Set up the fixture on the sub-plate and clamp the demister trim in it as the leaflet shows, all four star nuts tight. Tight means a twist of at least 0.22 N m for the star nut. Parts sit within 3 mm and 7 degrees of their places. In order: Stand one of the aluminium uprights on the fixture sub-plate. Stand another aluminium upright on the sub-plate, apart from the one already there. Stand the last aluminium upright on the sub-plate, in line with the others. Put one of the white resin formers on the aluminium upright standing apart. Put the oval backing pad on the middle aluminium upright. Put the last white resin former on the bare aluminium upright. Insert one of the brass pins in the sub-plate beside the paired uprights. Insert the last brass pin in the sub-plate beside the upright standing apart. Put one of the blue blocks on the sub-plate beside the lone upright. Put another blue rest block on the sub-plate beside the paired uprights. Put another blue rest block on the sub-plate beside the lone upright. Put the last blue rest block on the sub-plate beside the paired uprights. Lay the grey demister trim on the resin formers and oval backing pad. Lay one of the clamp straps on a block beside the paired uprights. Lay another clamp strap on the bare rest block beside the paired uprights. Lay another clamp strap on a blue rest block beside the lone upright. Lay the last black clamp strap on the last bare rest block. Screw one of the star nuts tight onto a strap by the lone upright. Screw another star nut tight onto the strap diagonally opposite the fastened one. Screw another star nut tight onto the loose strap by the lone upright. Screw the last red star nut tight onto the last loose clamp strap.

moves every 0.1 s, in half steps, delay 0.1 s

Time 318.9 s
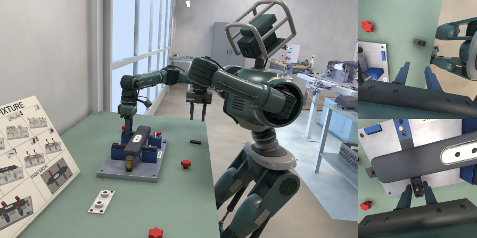C516 R454602537501600499495499400033e492546602 L526588557500600500598500481040e521525482

R500458500 L502508517500562500500
R499460504 L502514519500570500500e491518520
R495476519500504500500 L504528519500572500500e491522520
R490494541500506500500 L504540519502572500500e491530520
R484500572500508500500 L504550519502572500500
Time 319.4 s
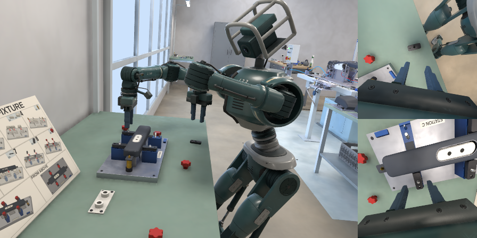C516 R453594538501600499494499400049e492541604 L527591561500600499571499429040e518531487

R478500598500512500500 L504556519500574500500
R475500611500514498500 L504558519500574500500
R472502617500514498500 L504558517500570500500
R472506617500516500500 L503552515500564502500e497524522
R474516615500516500500 L503542515501556502500e499514520
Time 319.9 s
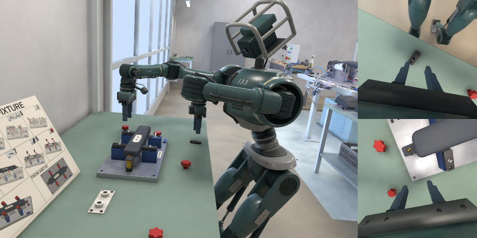C516 R446594565501600499483499402049e494542624 L528607566501600498509498400040e516542494

R477542610502514500500 L502528511502538500500e499516512
R478566600502512500500 L501516504500520500500
R482564572500508498500 L500508502500508500500
R490546543500506500500
R496524517
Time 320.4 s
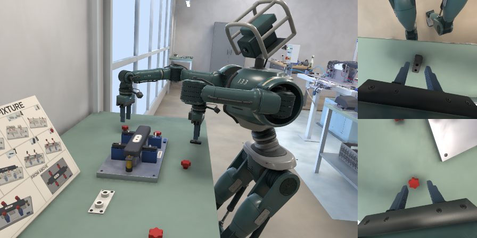C516 R440606592501600499471499404049e499548639 L528614569500600498477498403040e516545497

R499506504
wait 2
R500500500
L500502500
L500516500
L498530501500498500500
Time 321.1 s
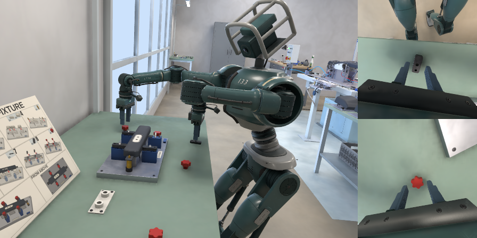C516 R439609595500600499469499405049e499549641 L528614569500600499477499403040e516545497

L498530501
L500522500500500500460
L500512500
hold
hold
